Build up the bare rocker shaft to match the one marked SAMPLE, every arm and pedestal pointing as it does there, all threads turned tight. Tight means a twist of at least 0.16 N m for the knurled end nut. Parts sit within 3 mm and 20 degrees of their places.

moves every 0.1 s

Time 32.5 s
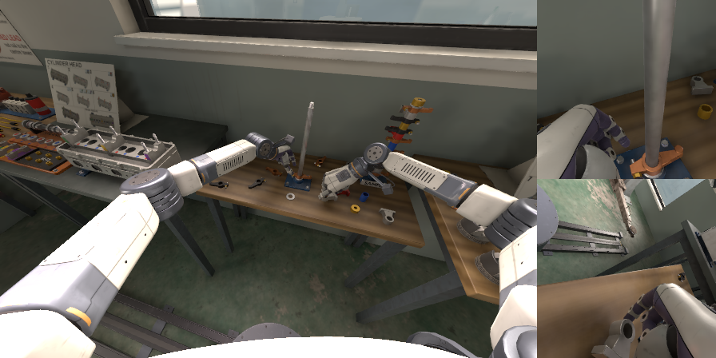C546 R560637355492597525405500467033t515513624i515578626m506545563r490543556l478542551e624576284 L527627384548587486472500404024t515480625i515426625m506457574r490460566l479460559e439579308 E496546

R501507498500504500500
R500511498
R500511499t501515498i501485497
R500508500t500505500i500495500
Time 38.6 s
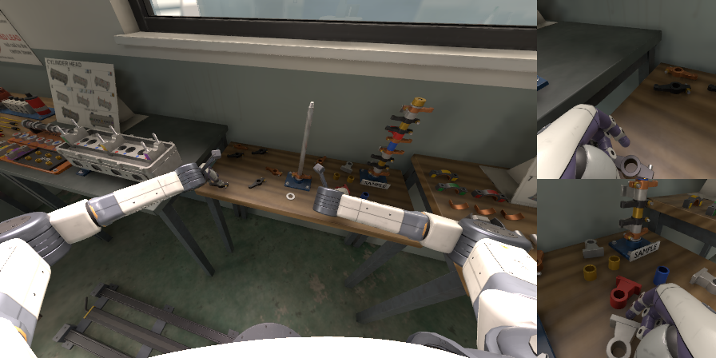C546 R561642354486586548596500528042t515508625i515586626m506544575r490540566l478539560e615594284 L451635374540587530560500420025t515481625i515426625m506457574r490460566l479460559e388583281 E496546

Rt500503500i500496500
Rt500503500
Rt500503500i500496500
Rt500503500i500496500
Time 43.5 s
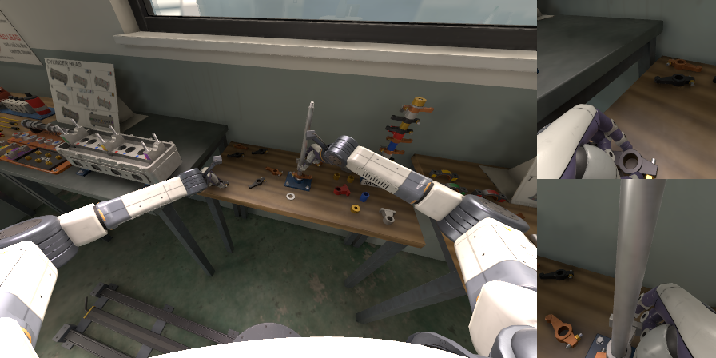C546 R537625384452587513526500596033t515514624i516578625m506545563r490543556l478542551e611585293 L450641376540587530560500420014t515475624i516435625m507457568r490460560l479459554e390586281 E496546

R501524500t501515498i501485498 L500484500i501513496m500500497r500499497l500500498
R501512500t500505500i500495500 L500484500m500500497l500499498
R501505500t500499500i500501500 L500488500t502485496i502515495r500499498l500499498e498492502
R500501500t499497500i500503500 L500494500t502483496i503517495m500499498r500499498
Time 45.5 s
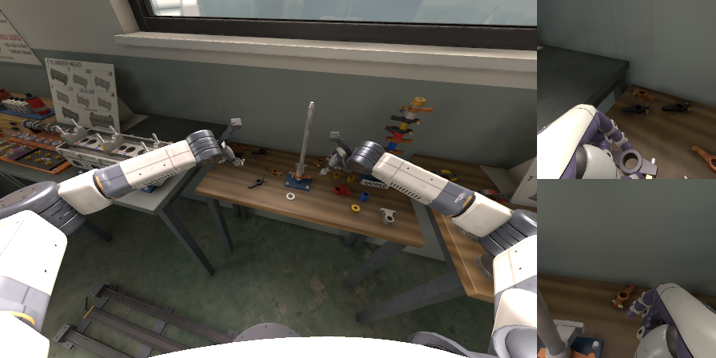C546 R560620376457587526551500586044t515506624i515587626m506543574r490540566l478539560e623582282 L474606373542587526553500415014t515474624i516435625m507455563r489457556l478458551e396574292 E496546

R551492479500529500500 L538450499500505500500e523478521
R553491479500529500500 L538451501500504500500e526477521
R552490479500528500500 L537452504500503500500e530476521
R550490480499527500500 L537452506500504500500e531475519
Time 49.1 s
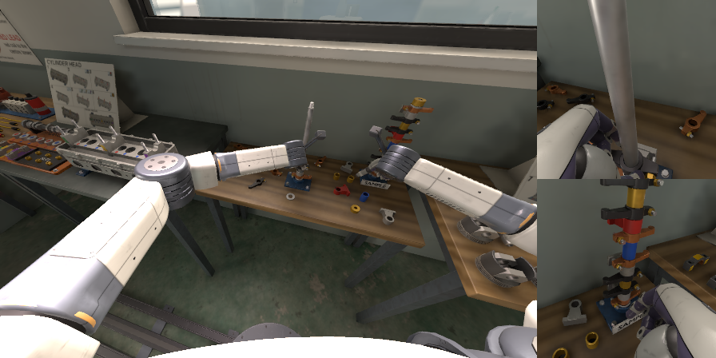C546 R593614364479586546591500541044t515506624i515587626m506543574r490540566l478539560e634575268 L534622381546586521541500409013t517473624i516435625m507455563r489457556l478458551e449570310 E496546

L500514499t500496499i501505499e501513497
L500507499t500501500i500499500
L500502499t500503500i500497500
Lt500505500i500496500
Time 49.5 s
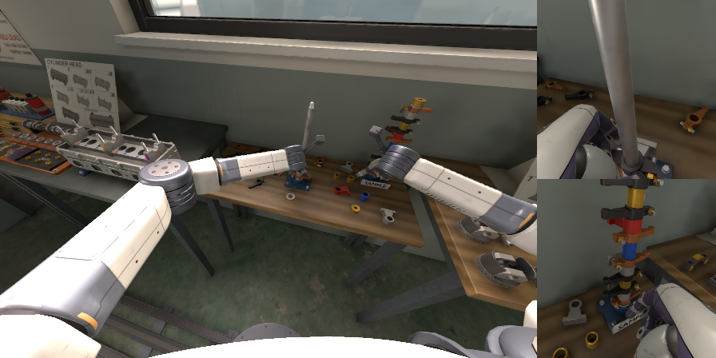C546 R593614364479586546591500541044t515506624i515587626m506543574r490540566l478539560e634575268 L535625381546586520541500409017t517476624i516431626m507455563r489457556l478458551e450573309 E496546

Lt499507500i499493500m500501505r500500503l501502502
Lt499505500m500502507r500501503l501502505
Lm500501507r500502507l501502505
Lt499500500i500500499m500500506r500501503l500501502
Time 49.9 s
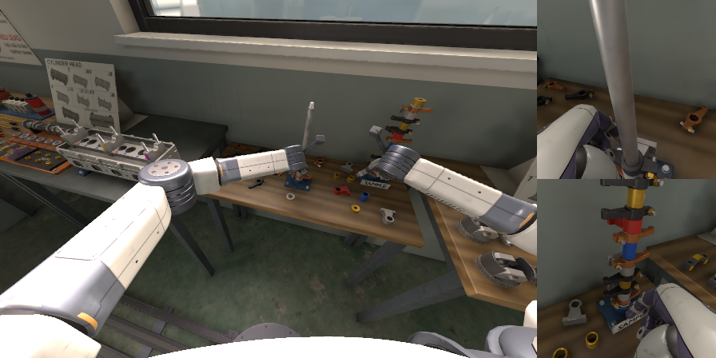C546 R593614364479586546591500541044t515506624i515587626m506543574r490540566l478539560e634575268 L535625381546586520541500409025t516481624i515425626m507457570r490459560l479461555e450573309 E496546

Lr500500502l500500502
Lr500500502l500500502
R499501501t500505500i500496500 L499499500i500499500m500500501
R494507508500502500500t500511500i500490500 L497492499r500500502l500500502
R486514517500505500500t500511500i500490500 L492484497r500500502
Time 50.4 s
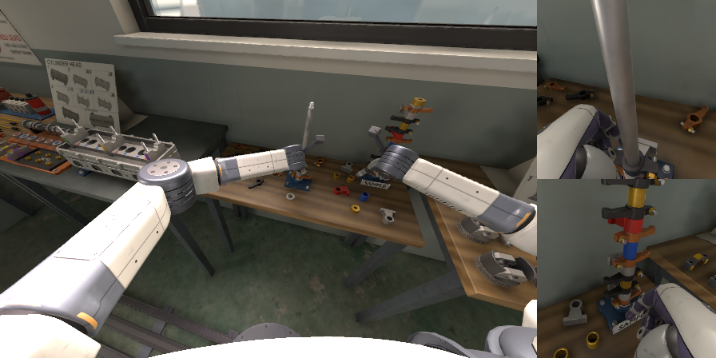C546 R592615365480586546592500540037t515511624i515583626m506543574r490540566l478539560e633576270 L534624381546586521541500409025t515481624i515425625m507457574r490459564l478461558e449573310 E496546

R478522529500507500500t500510500i500490500 L481481493
R472528536500509500500t501503499i501495499r500500499e463526542 L470484489500499500500l501500501
R470531538500509499500t500501500i500496500r500499500 L459492491500495500500r500501501
R474528534500508499500t500501500i500496500r500499500 L452502495499491500500e462499495
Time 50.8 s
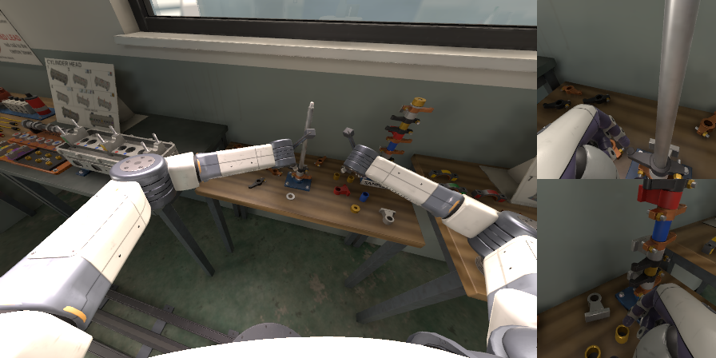C546 R582625379485587548596500529024t515519624i515574625m506543574r490540566l478539560e619586285 L523617377545586522544501410025t515481624i515425625m507457574r490460565l479461560e436570309 E496546

R482525524500505500500t500508499i501489498m500500498r500500498l500500498 L447514498499488500500e464504493
R490521514500503500500t500503500i500496500m500501500r500501500l501500500 L445522500500487500500e465510490
R497513505t500499500i500503500m500500501 L450527500500488500500e472513490
Ri499506501r500500501l500500501 L458527501500489500500e478513490
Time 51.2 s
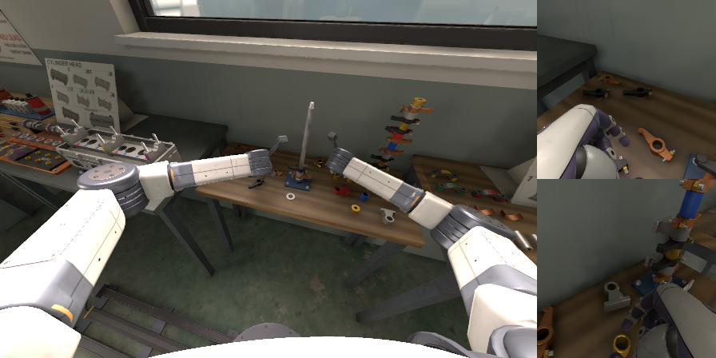C546 R577634386488587548597500524019t515523624i515569625m506544574r490540566l479539559e610591291 L500625377541586530559500419025t515481624i515425625m507457574r490460566l479461560e422574305 E496546

L472527500500493500500e488512493
L485525500500496500500
R500500500 L494515500
hold
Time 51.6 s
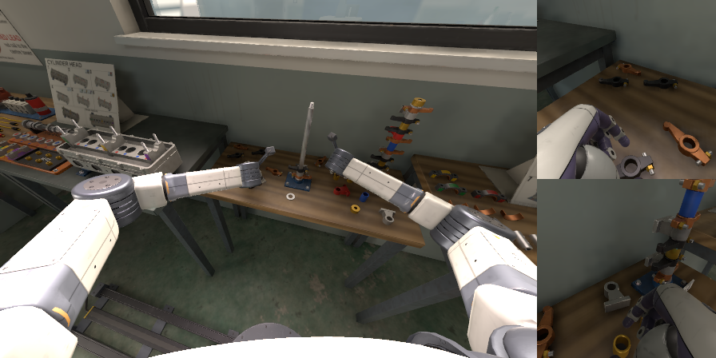C546 R577634386488587548597500524022t515521624i515572626m506543574r490540566l478539560e610591291 L492635378539586533565500424025t515481624i515425625m507457574r490460566l479461560e418578303 E496546

hold
hold
R502507501
R504514501
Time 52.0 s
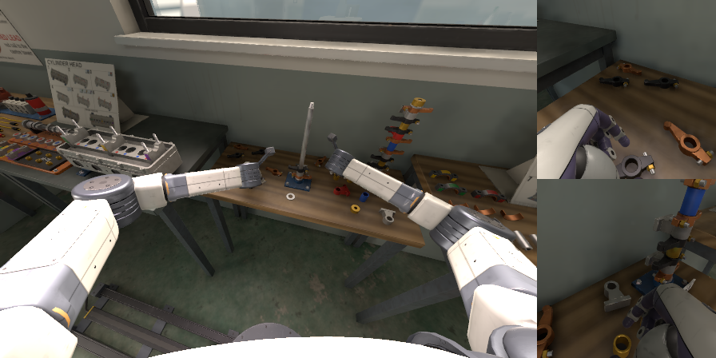C546 R578636386488587548597500524022t515521624i515572626m506543574r490540566l478539560e610591291 L492635378539586533565500424025t515481624i515425625m507457574r490460566l479461560e418578303 E496546

R504518501
R502517500t500505500i500494500
R500512500
R500505500i500494500
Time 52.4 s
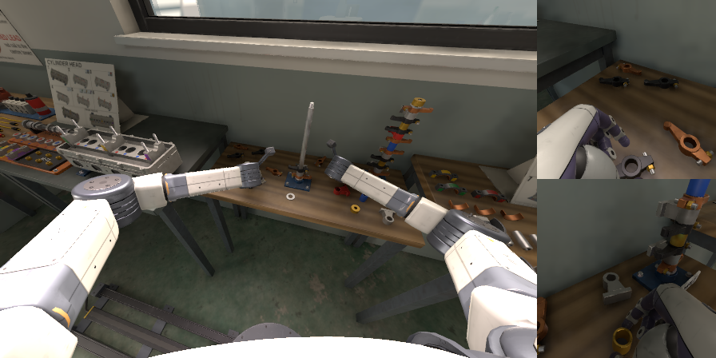C546 R578642386488587548597500524016t515525624i515567626m506543574r490540566l478539560e609594290 L492635378539586533565500424025t515481624i515425625m507457574r490460566l479461560e418578303 E496546

R500501500t500504501i500494500
Ri500494500
Rt500504500i501493500
Rt500504499i501495499
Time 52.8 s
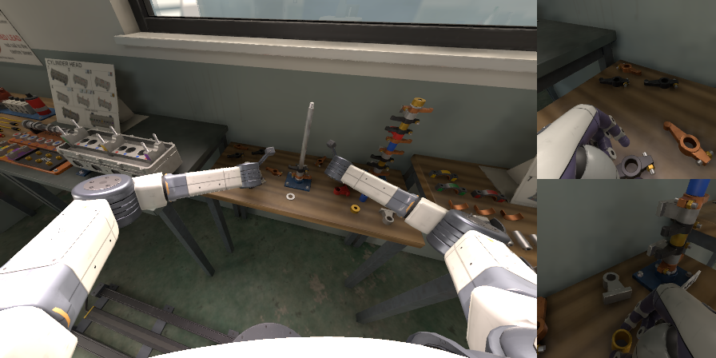C546 R578642386488587548597500524011t515527625i515563626m506543574r490540566l478539560e609594290 L492635378539586533565500424025t515481624i515425625m507457574r490460566l479461560e418578303 E496546

Rt501511497i502489496m500500498r500500498l500500498
Rt501518494i502483493m500500497r500500497l501500497
Rt502520494i503482493m500500497r500500497
R500499500t502520494i503482494m500500497r500500497l501501497
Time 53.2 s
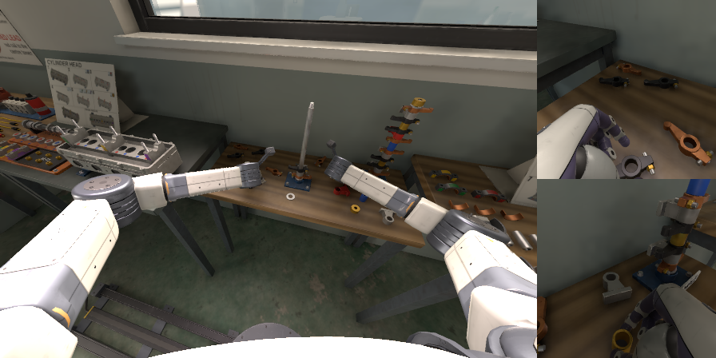C546 R578642386488587548597500524010t515528624i516561625m506543571r490540563l479540557e609594290 L492635378539586533565500424025t515481624i515425625m507457574r490460566l479461560e418578303 E496546

R500491500m500500497r500500497
R498482499m500500497r500500497l500500498
R490472497501499500500m500500497r500500497l500500498
R481465495501498500500e501489507
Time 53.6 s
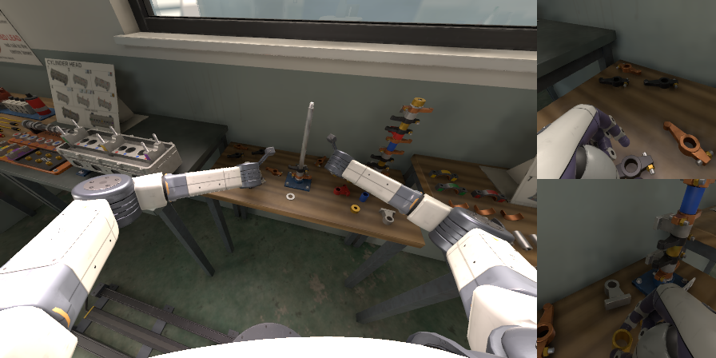C546 R575633385487586549597500525010t515528624i515562626m506544568r490540559l479540554e609592290 L492635378539586533565500424025t515481624i515425625m507457574r490460566l479461560e418578303 E496546

R477456493500497500500i503481493m500500497r500501498l500501498e501485509
R478449492499496500500e501483509
R481441492500495500500m500500497r500501498l500501498e501481509
R485438492500495500500e501479510
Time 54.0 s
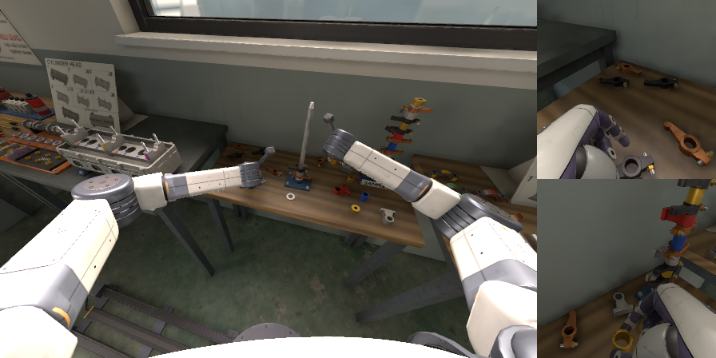C546 R568615382485586548595500530010t515528624i515562626m506544565r491541557l478541552e610585294 L492635378539586533565500424025t515481624i515425625m507457574r490460566l479461560e418578303 E496546

R487436493500494500500e500476511
R489436494499494500500m500501499r499502499e499475511
R490436494499495500500e496474512
R489437494500495500500e494473513
